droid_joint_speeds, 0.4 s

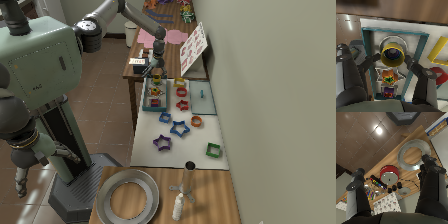R joints 145 38 -126 122 -70 36 76, 440 -204 355, 0 0 -100, 0 100 0, 126, tips 0 -75 145, 23 74 147, 0 74 147, -23 74 147. L joints 74 123 -107 100 -62 4 -75, 102 669 67, -5 -3 -100, 79 61 -6, 52, tips 0 37 145, 23 -96 135, 0 -32 147, -23 -94 137. Torso joints 771. Base. Camera 860 -241 896, -41 58 -70, 79 61 5

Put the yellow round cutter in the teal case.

[0.00, 0.00, 0.00, 0.00, 0.00, 0.00, 0.00, 0.00, 0.000, 0.000, 0.000, 0.000, 0.000, 0.000, 0.000, 0.000, 0.000, 0.000, 0.000, 0.000, 0.02, -0.08, -0.17, -0.07, 0.15, -0.02, 0.01, 0.71, 0.000, 0.000, 0.000, 0.000, 0.000, 0.000, 0.000, 0.000, 0.000, 0.000, 0.000, 0.000, 0.000, 0.000, 0.000, 0.000]
